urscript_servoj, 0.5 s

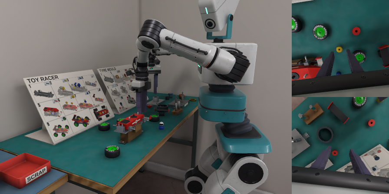R joints 108 56 -102 112 -80 89 -65, 420 -251 118, 0 0 -100, 87 50 0, 63. L joints 113 7 -117 94 113 -66 59, 426 -4 66, 1 0 -100, -29 -96 0, 43. Torso joints 300. Base. Camera 230 1056 392, 16 -96 -22, -99 -16 1
servoj([1.8802, 0.9691, -1.7796, 1.9572, -1.3941, 1.5534, -1.1281]) # right
rq_move(129) # right
servoj([1.9717, 0.1266, -2.0421, 1.6340, 1.9716, -1.1573, 1.0307]) # left
rq_move(170) # left
set_torso([0.300])
set_base([0.000, 0.000, 0.0000])

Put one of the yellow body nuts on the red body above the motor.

servoj([1.8951, 0.1135, -2.0836, 1.6116, 1.9074, -1.1054, 1.0367]) # left
set_base([0.000, 0.000, 0.0003])
